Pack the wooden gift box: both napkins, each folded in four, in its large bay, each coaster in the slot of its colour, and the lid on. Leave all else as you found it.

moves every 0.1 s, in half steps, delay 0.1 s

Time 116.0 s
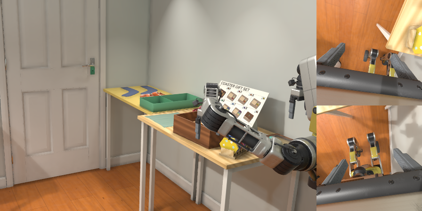C514 R668609648500600500585500553110e736570666 L564635643500600500585500553110e558592572

hold
R500496500 L500498500
R500490500e500490500 L500490500e500490500
R500478500e500476500 L500478500e500476500
R500468500e500464500 L500466500e500464500
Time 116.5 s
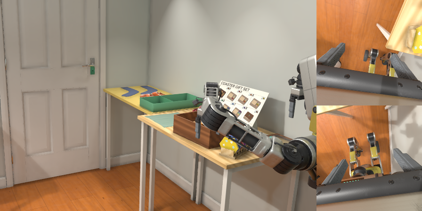C514 R668606648500600500585500553110e736568666 L564632643500600500585500553110e558589572

R500458500e500460500 L500458500e500460500
R500450500e499458498 L500450500e501456502
R500448500e497456499 L500448500e503456501
R500454500e500458500 L500452500e500456500
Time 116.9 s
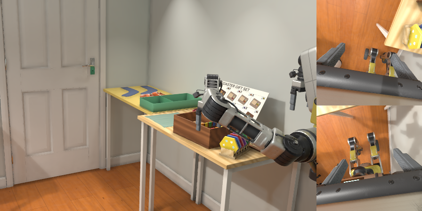C514 R668596648500600500585500553110e736559666 L564622643500600500585500553110e558580572

R500458500e500458500 L500458500e500458500
R500458500e500458500 L500460500e500458500
R500458500e500458500 L500458500e500458500
R500460500e500458500 L500460500e500458500
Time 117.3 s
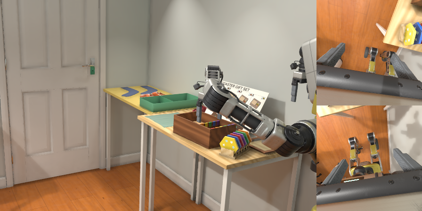C514 R668587648500600500585500553110e736550666 L564613643500600500585500553110e558571572

R500460500e500458500 L500458500e500458500
R500458500e500458500 L500458500e500458500
R500458500e500458500 L500458500e500458500
R500460500e500458500 L500460500e500458500
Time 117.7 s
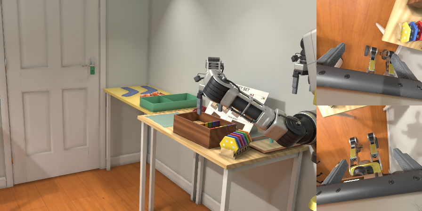C514 R668579648500600500585500553110e736543666 L564605643500600500585500553110e558564572

R500460500e500458500 L500460500e500458500
R500460500e500458500 L500460500e500460500
R500458500e500458500 L500458500e500460500
R500458500e500458500 L500458500e500458500
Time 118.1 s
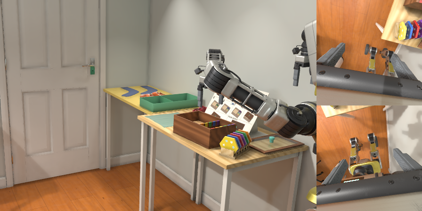C514 R668570648500600500585500553110e736534665 L564596643500600500585500553110e558555572

R500458500e500458500 L500458500e500458500
R500458500e500458500 L500460500e500458500
R500462500e501460502 L500462500e500460500
R500468500e501462502 L500468500e497462499
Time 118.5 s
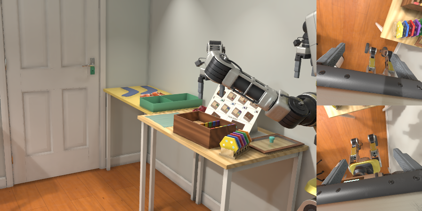C514 R668560648500600500585500553110e736523666 L564586643500600500585500553110e558544572

R500480500e501470502 L500478500e497472499
R500490500e501484502 Le497486499
hold
hold
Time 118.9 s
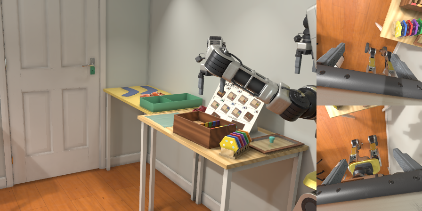C514 R668558648500600500585500553110e736519666 L564584643500600500585500553110e558540572

L500498500
hold
hold
B500500503
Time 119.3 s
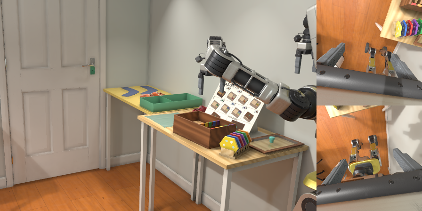C514 R668557648500600500585500553110e736519666 L564584643500600500585500553110e558540572

B500500509
B500500517
B500500525
L499500498 B500500533
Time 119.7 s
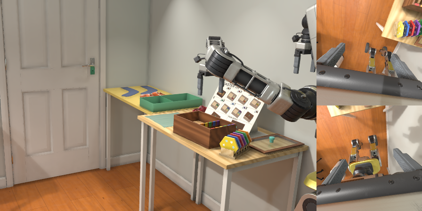C514 R665557648500600500582500557110e732519669 L561583638500600500582500557110e558540566

B500500540
B500500547
B500500553
R498500501 L499500498 B500500559
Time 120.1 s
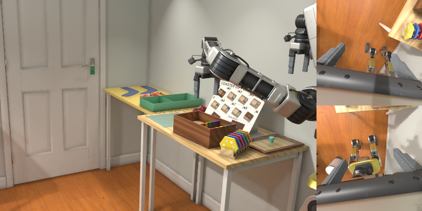C514 R657557646500600500575500566110e723519673 L555584624500600500575500566110e560540555

B500500564
B500500569
R499500498 B500500574
B500500577
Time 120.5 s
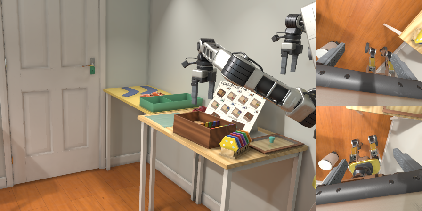C514 R644557641500600500561500579110e705519680 L549584599500600500561500579110e566541533

B500500580
B500500582
L499498498 B500500584
B500500585
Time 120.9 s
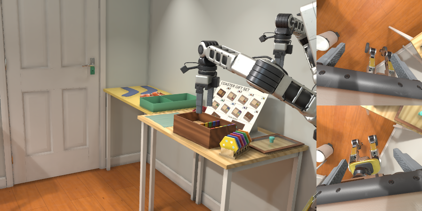C514 R630557631500600500540500592110e680519684 L548584568500600500540500592110e580541508

B500500585
B500500584
B500500583
B500500581
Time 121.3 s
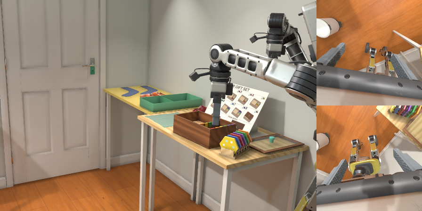C514 R619557617500600500516500599110e653519681 L555583535500600500516500599110e601541486

B500500577
B500500573
B500500570
B500500565
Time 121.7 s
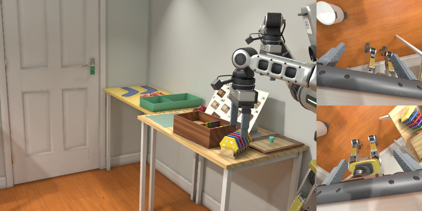C514 R611557602500600500491500600110e626519670 L570583506500600500490500600110e630541469

B500500559
L499500503 B500500553
R501500502 B500500547
B500500540
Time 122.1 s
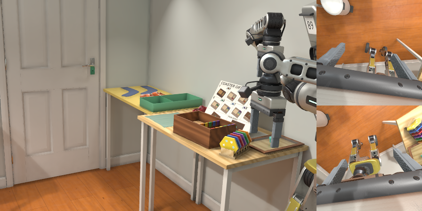C514 R608557592500600500476500597110e614519663 L581583491500600500476500597110e645540464

B500500533
B500500526
B500500518
R499500503 L499500503 B500500510
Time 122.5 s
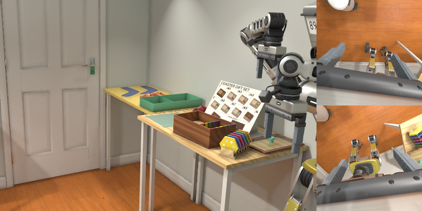C514 R608557585500600500467500594110e606519656 L590583483500600500467500594110e657540461

B501500502
B504500497
R500500500 B508500494
L497502499 B512500491
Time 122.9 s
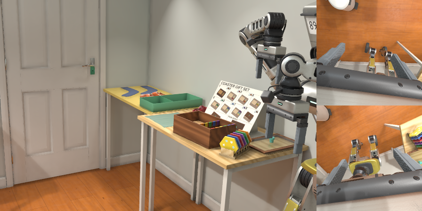C514 R606557585500600500467500594110e604519655 L588583483500600500467500594110e656540460

B517500487
B522500484
B526499481
B530499478
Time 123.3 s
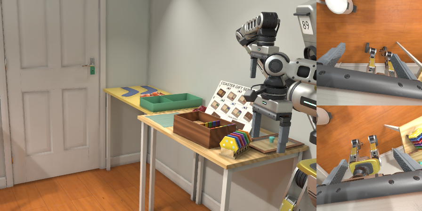C514 R600557585500600500471500596110e601519656 L578583484500600500471500596110e647540459

B534499475
L498500501 B539499472
B542499469
B546499466
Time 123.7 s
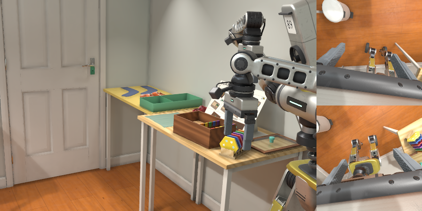C514 R584557587500600500479500598110e590519657 L552583488500600500479500598110e617540457

B549499464
B553498461
B556498459
L499500503 B559497457
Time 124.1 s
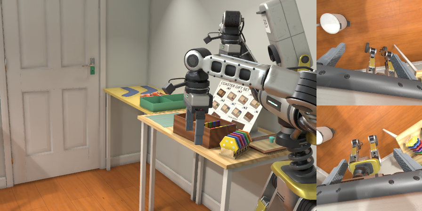C514 R564557591500600500491500600110e578519660 L521583496500600500491500600110e582540459

B562497455
B565497452
B567497450
B569497449
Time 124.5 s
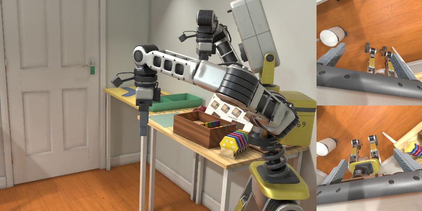C514 R543557599500600500503500600110e568519664 L490583510500600500503500600110e550540464

R501500502 B571497448
B572497447
B574496446
B575496445
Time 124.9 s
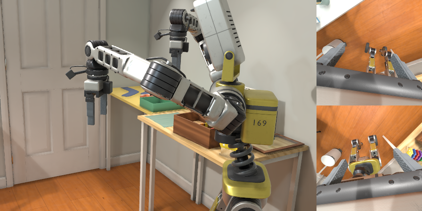C514 R515557613500600500521500598110e550519675 L447583535500600500520500598110e493540481

B576496444
B576496444
B577496443
B577496443
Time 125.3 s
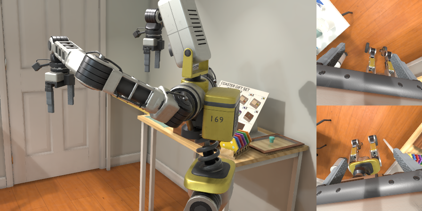C514 R495557629500600500535500594110e539519683 L415584561500600500534500594110e459540498

B576496444
B576496444
B575496445
B574496445
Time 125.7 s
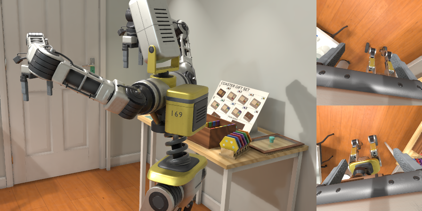C514 R474557651500600500550500587110e527519697 L384583597500600500550500587110e417540528

B573497446
B572497447
B570497449
B567497451
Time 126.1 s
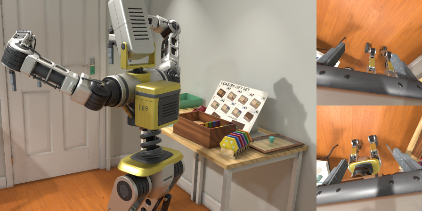C514 R458557674500600500563500578110e517519711 L361584636500600500563500578110e382540562

B565497452
B563497454
B560497456
B557498458
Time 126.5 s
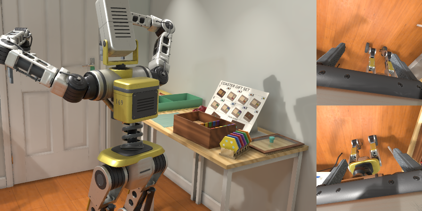C514 R447557697500600500573500568110e511519725 L346584672500600500573500568110e355540597

B554498460
B551498462
R500500500 B547499465
B543499468
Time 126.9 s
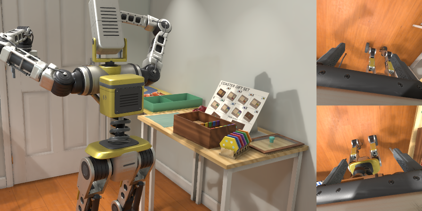C514 R440557717500600500581500559110e507519738 L337584704500600500581500559110e337540629

B539499471
B536499474
B532499477
L499500498 B527500480
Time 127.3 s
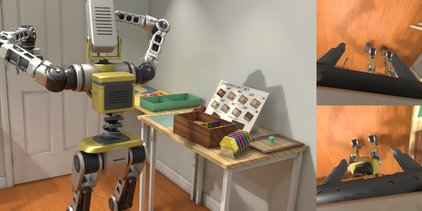C514 R437557733500600500586500551110e505519749 L333584730500600500586500551110e325540659

B523500483
B519500486
B514500490
R500500500 B509500493
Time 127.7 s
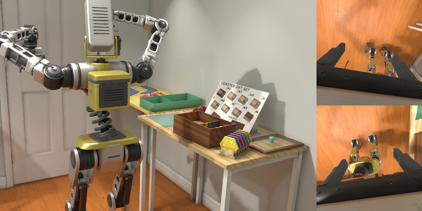C514 R436557740500600500588500548110e505519753 L331584741500600500588500548110e321540669

B505500496
B502500497
B503500494
B506500487
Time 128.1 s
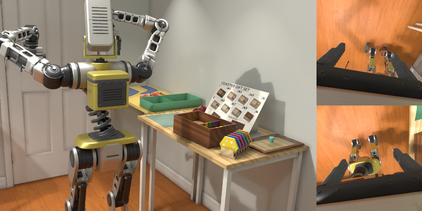C514 R436557741500600500588500547110e505519754 L332583744500600500588500547110e320540673

B510500479
B512499472
B515499465
B518499458
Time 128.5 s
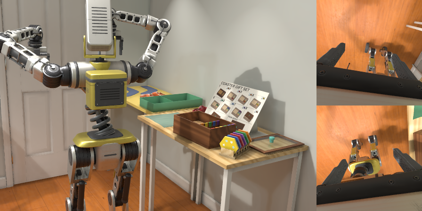C514 R439557746500600500592500539110e509519753 L336583757500600500592500539110e318540688

L501500502 B521500452
R501500502 B524499447
B526499441
B528498436
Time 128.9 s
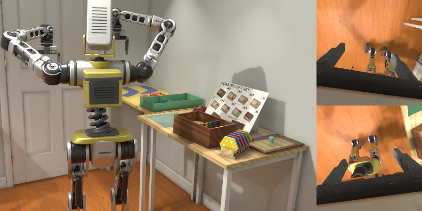C514 R447557754500600500597500524110e517519750 L346583781500600500597500524110e318540716

L503500501 B530498431
B532498427
B533498424
B535497421
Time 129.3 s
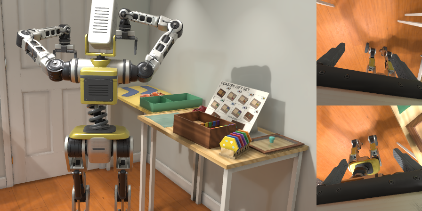C514 R459557763500600500600500503110e527519744 L367584811500600500600500503110e326540753

B536497418
B536497416
B537497415
B537497414
